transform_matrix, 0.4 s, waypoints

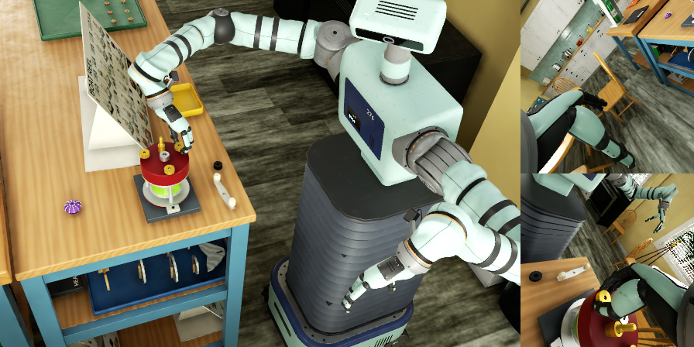R 538 -144 153, 0 1 -100, -36 93 1, 19, tips 14 26 104, 20 56 105, 5 58 104. L 356 448 248, 0 0 -100, -100 0 0, 81, tips 13 10 103, 18 -89 104, 3 -90 105. Base. Camera 841 877 1188, -32 -61 -73, -92 39 8
right matrix: -0.932 -0.363 0.002 0.538 -0.363 0.932 0.007 -0.144 -0.004 0.006 -1.000 0.153; gripper: 0.019; thumb: 0.014 0.026 0.104; index: 0.020 0.056 0.105; middle: 0.005 0.058 0.104
left matrix: 0.001 -1.000 -0.002 0.356 -1.000 -0.001 -0.001 0.448 0.001 0.002 -1.000 0.248; gripper: 0.081; thumb: 0.013 0.010 0.103; index: 0.018 -0.089 0.104; middle: 0.003 -0.090 0.105
base: 0.000 0.000 0.000

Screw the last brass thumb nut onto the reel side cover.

right matrix: -0.901 -0.433 0.001 0.538 -0.433 0.901 0.005 -0.144 -0.003 0.004 -1.000 0.154; gripper: 0.000; thumb: 0.016 0.052 0.093; index: 0.018 0.044 0.101; middle: 0.005 0.047 0.100
left matrix: 0.001 -1.000 -0.002 0.356 -1.000 -0.001 -0.001 0.448 0.001 0.002 -1.000 0.249
